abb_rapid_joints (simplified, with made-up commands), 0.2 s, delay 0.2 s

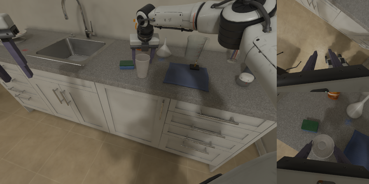R joints 108 24 -122 51 -78 65 -137, 711 -294 1008, 37 -12 -92, -31 -95 0, 80. L joints 99 16 -67 45 -102 114 -152, 600 200 1118, 0 0 -100, 0 -100 0, 50. Torso joints 375. Base. Head -23 43. Camera 146 -32 1350, 68 -28 -68, -39 -92 0
T_ROB_R: MoveAbsJ [107.7,24.0,-121.8,51.1,-77.5,64.8,-136.7], v10, fine, tool0;
T_ROB_R: g_MoveTo 80.4;
T_ROB_L: MoveAbsJ [99.5,16.1,-67.2,44.6,-102.3,114.3,-152.3], v10, fine, tool0;
T_ROB_L: g_MoveTo 49.6;
Set_torso [375.0];
Set_base [0.0,0.0,0.0];
Set_head [-22.8,42.9];

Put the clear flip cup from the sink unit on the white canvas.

T_ROB_R: MoveAbsJ [111.4,24.5,-121.2,54.2,-77.5,67.8,-135.0], v150, fine, tool0;
T_ROB_R: g_MoveTo 79.0;
T_ROB_L: MoveAbsJ [99.5,16.2,-67.2,44.8,-102.3,114.4,-152.2], v10, fine, tool0;
Set_base [-0.2,0.0,0.0];
